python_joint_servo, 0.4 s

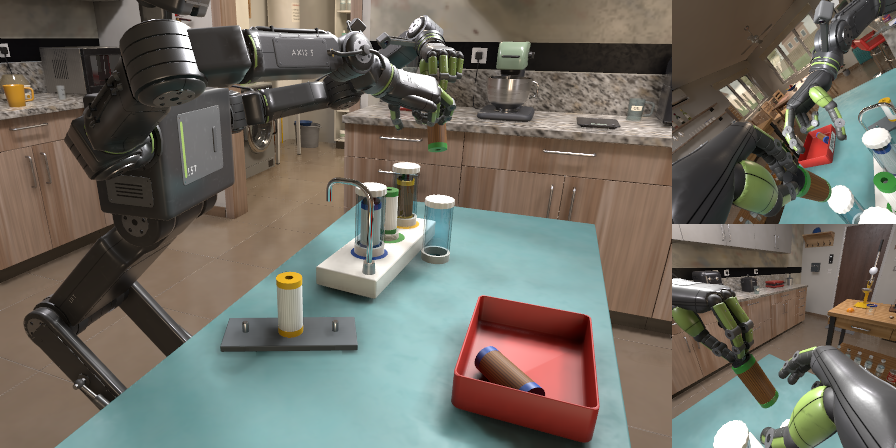R joints 123 30 -108 93 101 -29 64, 554 37 283, 1 65 -76, 95 22 21, 62, tips 15 8 125, 23 85 125, 6 85 125, -10 40 66, -21 39 60. L joints 99 42 -67 72 126 -65 -36, 572 132 314, 17 -45 -88, -33 81 -48, 7, tips 15 -33 124, 24 -55 125, 7 -54 125, -10 -43 56, -22 -42 51. Torso joints 340. Base. Camera 684 -932 432, -27 90 -35, 96 29 1
right.servo_j([2.144, 0.529, -1.882, 1.615, 1.761, -0.506, 1.120])
right.gripper.move(0.062)
right.move_thumb(0.015, 0.008, 0.125)
right.move_index(0.023, 0.085, 0.125)
right.move_middle(0.006, 0.085, 0.125)
right.move_ring(-0.010, 0.040, 0.066)
right.move_little(-0.021, 0.039, 0.060)
left.servo_j([1.725, 0.736, -1.170, 1.248, 2.193, -1.137, -0.633])
left.gripper.move(0.007)
left.move_thumb(0.015, -0.033, 0.124)
left.move_index(0.024, -0.055, 0.125)
left.move_middle(0.007, -0.054, 0.125)
left.move_ring(-0.010, -0.043, 0.056)
left.move_little(-0.022, -0.042, 0.051)
torso.move(0.340)
base.move(0.000, 0.000, 0.000)

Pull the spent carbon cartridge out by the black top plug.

right.servo_j([2.115, 0.514, -1.928, 1.566, 1.688, -0.335, 1.323])
right.move_middle(0.006, 0.086, 0.125)
left.servo_j([1.578, 0.783, -1.073, 1.337, 2.272, -0.963, -0.724])
left.gripper.move(0.000)
left.move_thumb(0.017, -0.046, 0.120)
left.move_index(0.023, -0.049, 0.123)
left.move_middle(0.006, -0.048, 0.122)
left.move_little(-0.021, -0.042, 0.051)
